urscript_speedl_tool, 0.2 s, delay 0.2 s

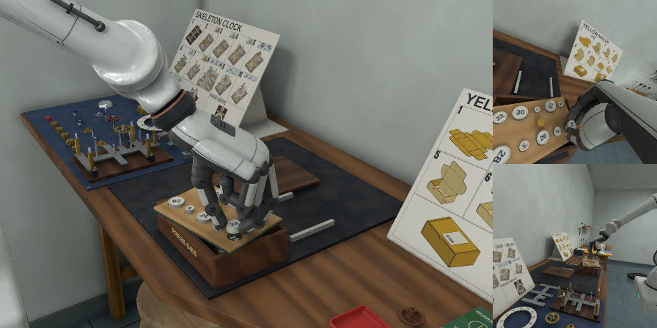R -16 442 687, 0 100 0, 100 0 0, 16, tips 22 47 176, 34 83 178, 9 84 178, -14 59 84, -31 57 76. Base. Camera 555, 0 45 89, 100 -1 0

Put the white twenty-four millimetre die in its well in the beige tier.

speedl(in_tool([0.007, 0.000, 0.002, 0.00, 0.00, 0.00]), a=5)
rq_move(253)
set_thumb([0.000, 0.000, 0.000])
set_index([0.000, 0.000, 0.000])
set_middle([0.000, 0.000, 0.000])
set_ring([0.000, 0.000, 0.000])
set_little([0.000, 0.000, 0.000])
set_base([0.000, 0.000, 0.00])
